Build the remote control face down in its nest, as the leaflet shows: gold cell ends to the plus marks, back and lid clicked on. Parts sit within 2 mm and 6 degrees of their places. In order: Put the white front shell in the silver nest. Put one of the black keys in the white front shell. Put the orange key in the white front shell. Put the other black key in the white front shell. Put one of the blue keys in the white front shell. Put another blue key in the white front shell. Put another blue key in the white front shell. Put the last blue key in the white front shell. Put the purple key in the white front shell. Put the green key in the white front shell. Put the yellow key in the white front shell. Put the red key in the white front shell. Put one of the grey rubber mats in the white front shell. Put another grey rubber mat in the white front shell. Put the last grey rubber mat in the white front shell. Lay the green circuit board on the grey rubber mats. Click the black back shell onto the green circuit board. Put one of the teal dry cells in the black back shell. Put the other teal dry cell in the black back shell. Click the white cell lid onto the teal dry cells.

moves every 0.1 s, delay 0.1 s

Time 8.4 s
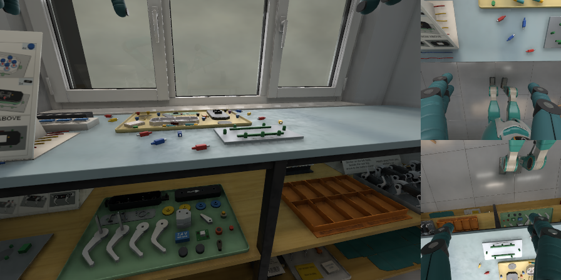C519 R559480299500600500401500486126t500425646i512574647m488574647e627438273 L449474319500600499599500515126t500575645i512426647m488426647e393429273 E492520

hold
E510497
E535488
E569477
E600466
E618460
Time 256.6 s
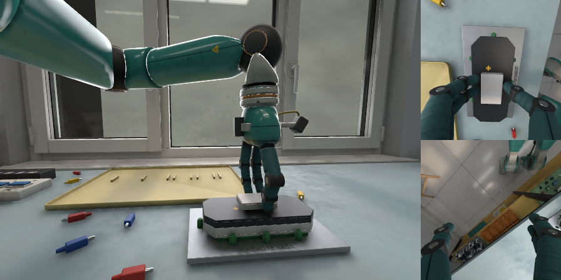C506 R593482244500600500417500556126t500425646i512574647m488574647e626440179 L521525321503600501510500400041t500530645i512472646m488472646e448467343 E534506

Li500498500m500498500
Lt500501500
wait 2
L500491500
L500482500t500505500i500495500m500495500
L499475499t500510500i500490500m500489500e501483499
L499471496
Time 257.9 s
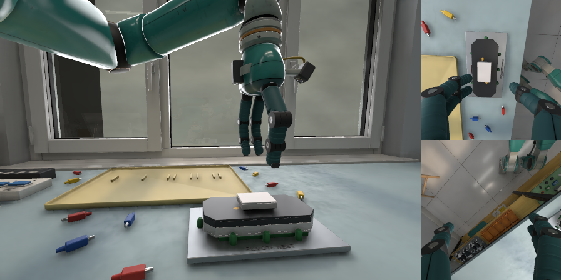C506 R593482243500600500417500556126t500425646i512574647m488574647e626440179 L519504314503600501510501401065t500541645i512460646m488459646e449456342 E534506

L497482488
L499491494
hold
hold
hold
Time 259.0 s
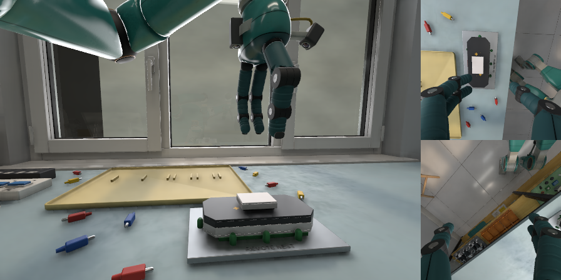C506 R593482244500600500417500556126t500425646i512574647m488574647e626440179 L517495309502600501510500401065t500541645i512459646m488459646e451451342 E534506

done
